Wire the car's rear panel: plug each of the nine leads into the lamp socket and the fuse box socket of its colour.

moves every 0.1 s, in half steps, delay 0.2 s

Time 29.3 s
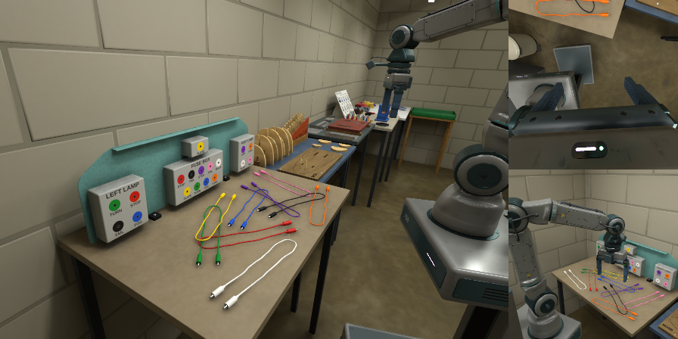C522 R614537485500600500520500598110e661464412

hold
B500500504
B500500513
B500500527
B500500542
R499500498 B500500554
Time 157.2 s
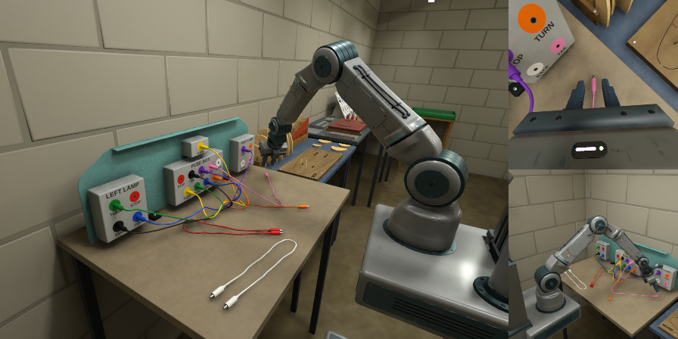C522 R517606538485587548595500530030e553498449

hold
hold
hold
R500526500500508500500
R500552500501514502500
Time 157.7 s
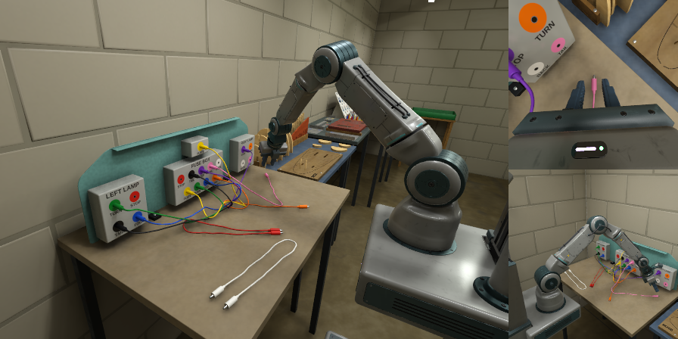C522 R517607538485587548595500530030e553498449

R499564498500512500500
R500552500500508500500
R503536500
R500528500
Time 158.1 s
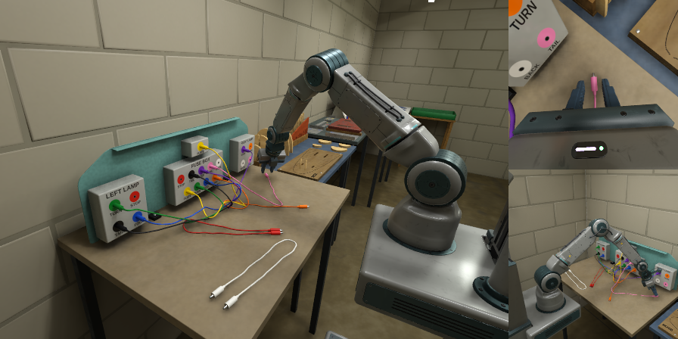C522 R517616538488587548597500523030e548504450

hold
R500506500
hold
R500504500500500500470
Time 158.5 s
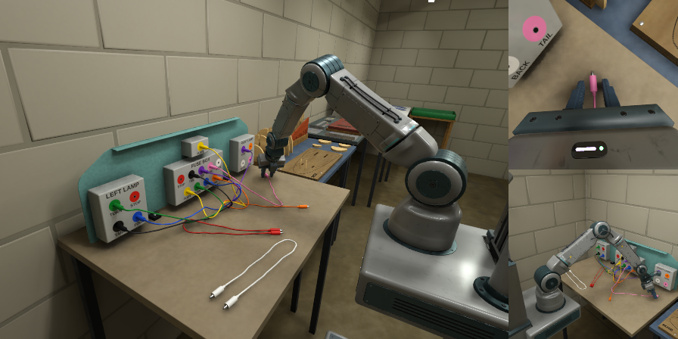C522 R517620538489587549598500522030e546508451

hold
hold
hold
hold
hold
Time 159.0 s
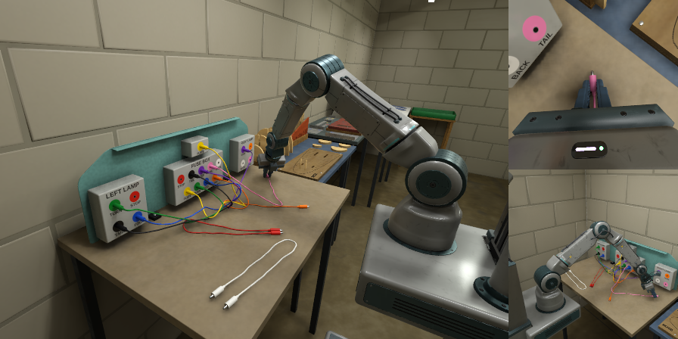C522 R517620538489586549598500522011e546508451

R500478500500478500500
R500454500500456500500
R501434504498438501500
R495438506498430501500
R480448517498426501500
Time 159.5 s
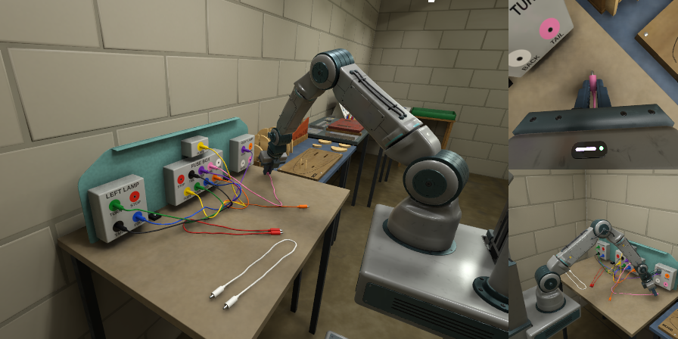C522 R517615538480586546592500540011e553503454

R469460528500426500500
R459480536501440502500
R454502532500460503500
R467508520500480503500
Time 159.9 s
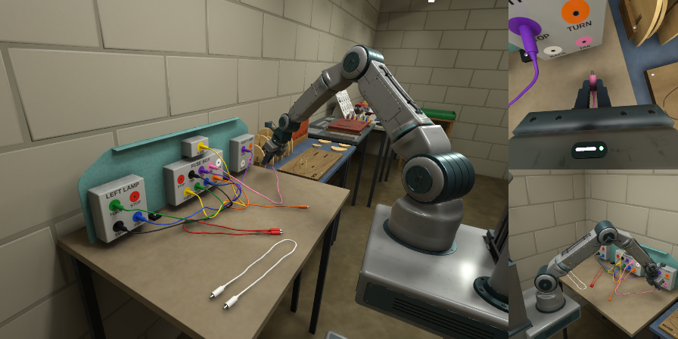C522 R513606541462587531562499578011e578500468

R486504508
hold
hold
hold
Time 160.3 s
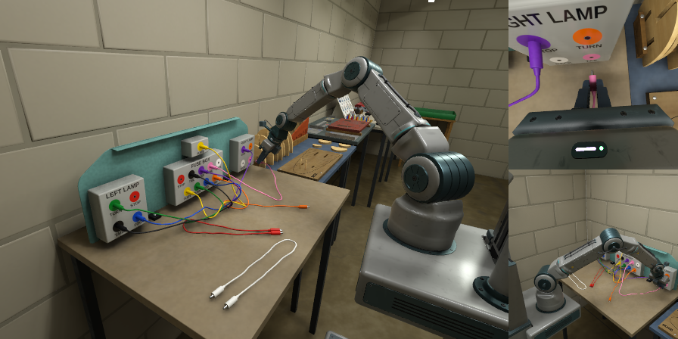C522 R508606545457586526552500586011e583507476

hold
R486498508
R475498516499498498500
R470500517
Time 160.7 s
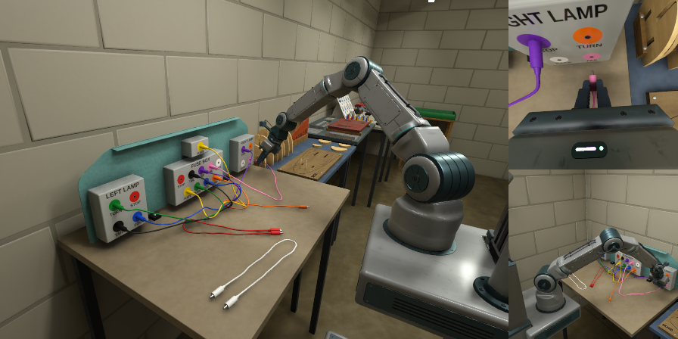C522 R508607545457586526552500586011e583507476

R478500514502500499500
R483500510
R484500509501500502500
R484500509
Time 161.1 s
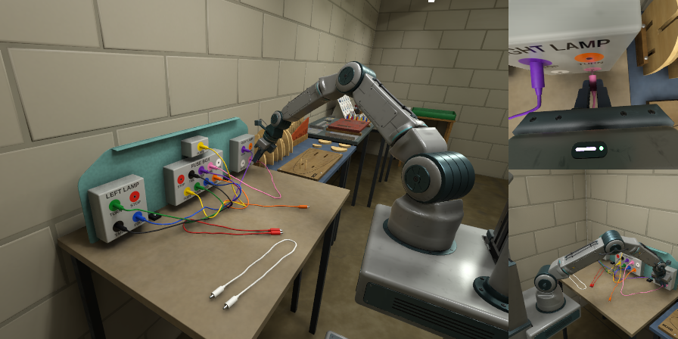C522 R503606548457587526551500586011e579511476

R480500510502500503500
R483500510
hold
hold
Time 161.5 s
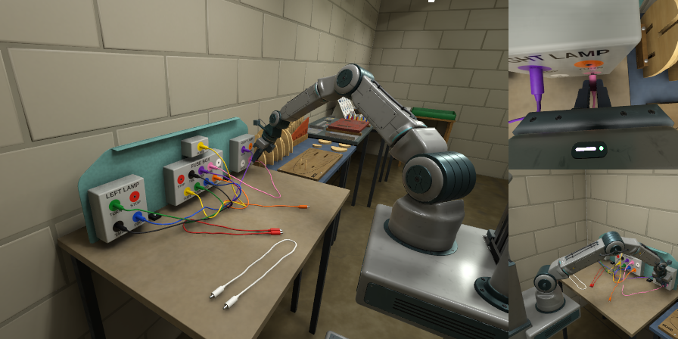C522 R502606549457587525551500586011e577513477

R478500511504500505500
R474500515
R474500515
R478500511
hold
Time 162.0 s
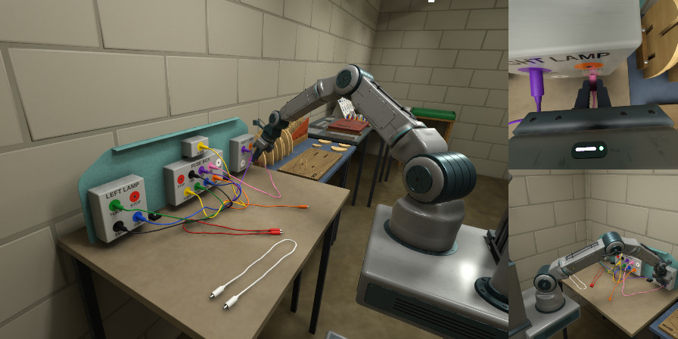C522 R501606550457587525551500586011e577514477

hold
R491498504502500503500
R499498498501500502500
R502500499
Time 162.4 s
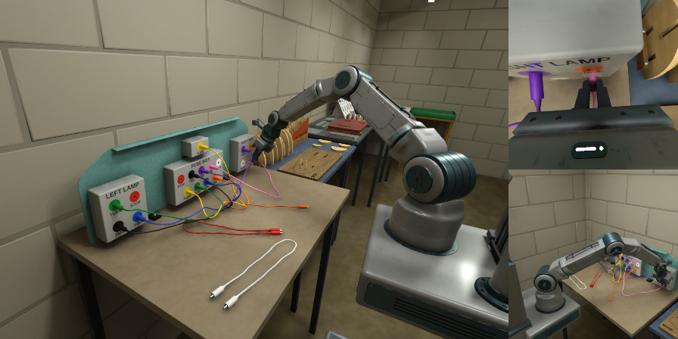C522 R501607550458587525551500586011e576514477

R502500499501500502500
hold
hold
R500500497500500500512
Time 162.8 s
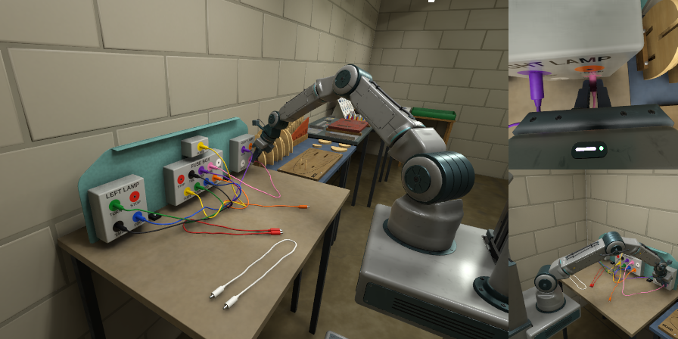C522 R501607550457587526551500586011e577513477

hold
hold
R501498502
R512488496
R528466484
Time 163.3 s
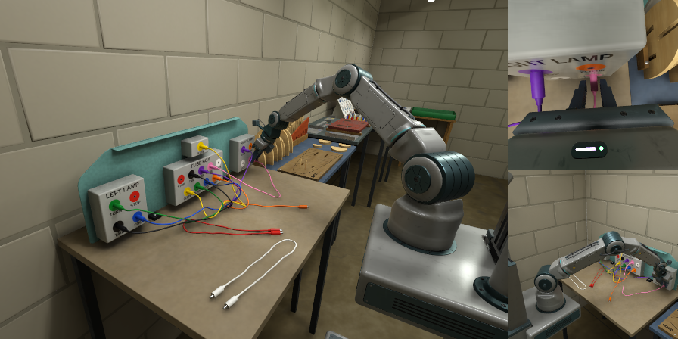C522 R501607549457587526551500586023e577513477

R546450461
R558446437500504500500
R554464412499518498500
R535484394499542498500
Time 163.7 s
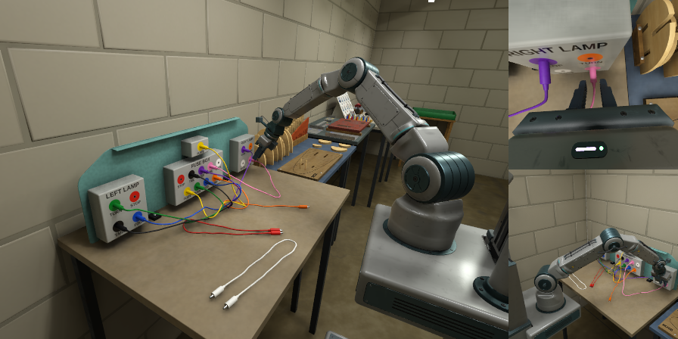C522 R506601546457587526551500586023e581506474

R517500390499556498507
R508502404500560500500e410446377
R508502421500556500500e412466383
R509502428500554500500e411482384
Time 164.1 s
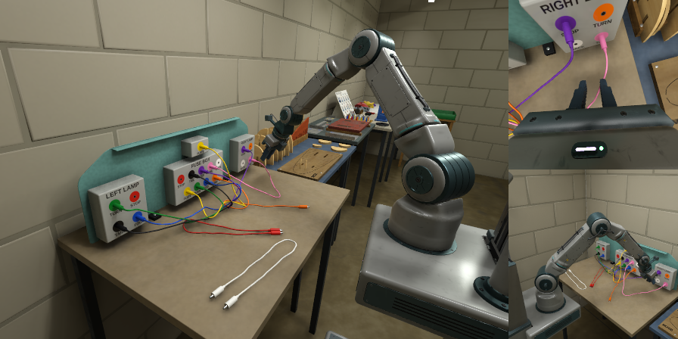C522 R513597527464587535570500572025e577488456

R505500429500554497500e413492383
R503500428500556497500e417502382
R505502424500564497500e421514377
R508504417502572499500e424526372
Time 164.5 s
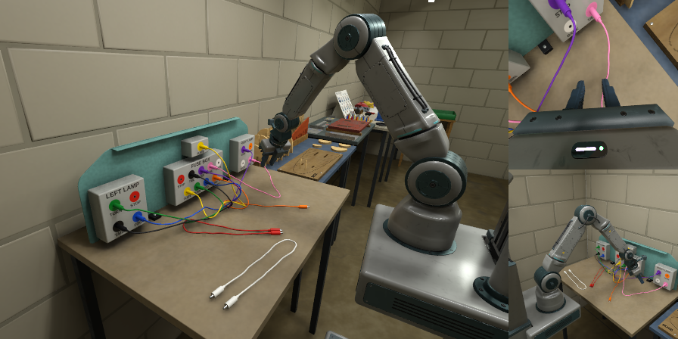C522 R515597511479587545591501541030e560483434

R507502412502576499500e431534374
R506502411502576499500e442538386
R506502411502576499500
R506504411502576499500
